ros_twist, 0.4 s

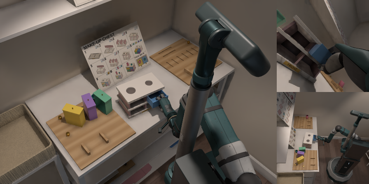R 112 642 863, 10 79 -60, 5 60 80, 2, tips 17 40 122, 23 59 121, 3 56 115. Base. Camera -408 -196 1980, 29 62 -73, 91 -42 0

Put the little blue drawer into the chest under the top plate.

twist: {linear: {x: 0.000, y: 0.002, z: 0.000}, angular: {x: 0.00, y: 0.00, z: 0.00}}
gripper: {position: 0.015}
thumb: {thumb_x: -0.012, thumb_y: -0.101, thumb_z: 0.037}
index: {index_x: 0.003, index_y: 0.053, index_z: 0.010}
middle: {middle_x: -0.007, middle_y: 0.048, middle_z: 0.014}
cmd_vel: {linear: {x: 0.000, y: 0.000}, angular: {z: 0.000}}
